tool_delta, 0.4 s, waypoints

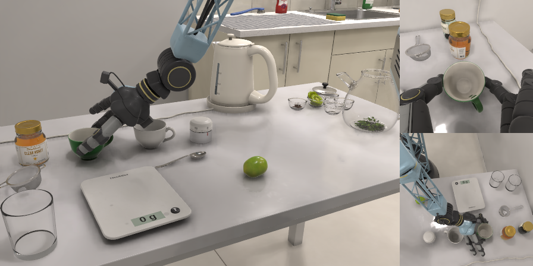R -270 401 889, -78 62 -4, -5 0 100, 77, tips 0 -56 176, 30 120 161, 0 43 178, -30 120 161. Camera 1202, 0 40 92, 100 -1 0

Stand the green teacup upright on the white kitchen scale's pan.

R512500491500500500484t500517499i500488509m500476495r500487509
